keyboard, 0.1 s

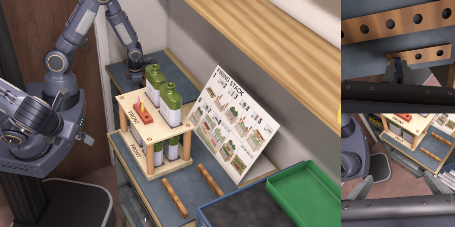R -274 860 848, 21 84 50, 93 0 -38, 110. L -146 1246 1539, 0 100 0, 22 0 -98, 13. Base. Camera 1300, 1 67 74, 100 -1 0

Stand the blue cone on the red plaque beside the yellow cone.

L> a4 r17 s11 q1 x3
